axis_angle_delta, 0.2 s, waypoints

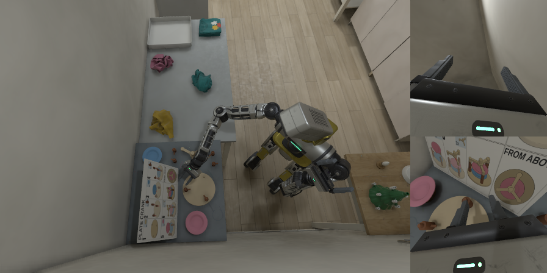R 662 -306 948, 77 7 -64, 9 -100 0, 46. L 222 179 1440, -19 31 93, 19 94 -28, 110. Base. Camera 691 -27 2233, -23 -30 -93, -75 66 -3

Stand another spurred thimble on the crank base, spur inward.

right position: -2.0 -4.8 -0.1; rotation: 0.02 0.51 -0.86 3.8
left position: 0.0 0.0 0.0
